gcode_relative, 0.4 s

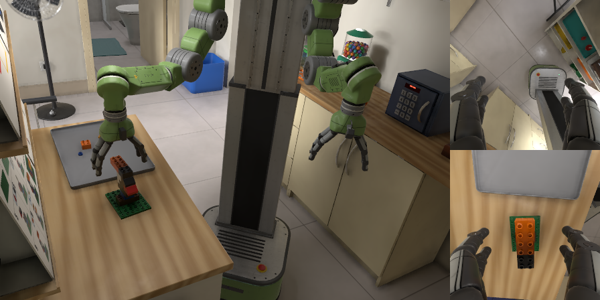R 487 -329 124, -1 -1 -100, -77 64 0, 122, tips 19 -68 147, 18 70 147, -18 70 147, -18 -70 147. L 354 292 204, 0 0 -100, 0 -100 0, 126, tips 18 74 147, 18 -74 147, -18 -74 147, -18 74 147. Base. Camera 1341 169 781, -83 -18 -53, -25 96 7

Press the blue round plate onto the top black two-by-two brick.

T1 G91 G1 X-14.7 Y-23.6 Z10.9 A0.2 B0.0 C0.2 S92.8
T1 M100 (thumb) -0.2 6.2 0.3
T1 M100 (index) 0.0 -14.0 0.3
T1 M100 (middle) 0.0 -14.9 0.3
T1 M100 (ring) 0.0 14.1 0.3
